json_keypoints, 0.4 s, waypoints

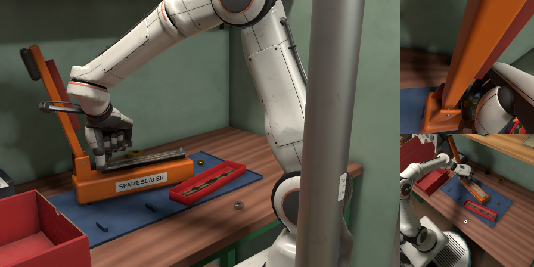R 645 118 96, 3 -2 -100, 77 -64 4, 5, tips 22 47 154, 25 84 156, 9 64 89, -14 61 79, -31 60 72. Camera -309 541 507, 75 -59 -30, -62 -78 -1
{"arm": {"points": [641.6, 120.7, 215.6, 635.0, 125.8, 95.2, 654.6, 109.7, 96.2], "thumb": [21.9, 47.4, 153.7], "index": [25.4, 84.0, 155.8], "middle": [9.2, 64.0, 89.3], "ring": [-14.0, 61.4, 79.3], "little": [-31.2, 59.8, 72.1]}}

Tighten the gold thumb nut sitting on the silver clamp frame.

{"arm": {"points": [641.6, 120.6, 215.9, 633.4, 127.1, 95.5, 656.0, 108.2, 96.5], "thumb": [22.2, 43.8, 154.1], "index": [25.2, 87.1, 156.3], "middle": [9.2, 63.4, 89.2], "ring": [-14.2, 61.7, 78.9], "little": [-30.4, 59.4, 72.6]}}
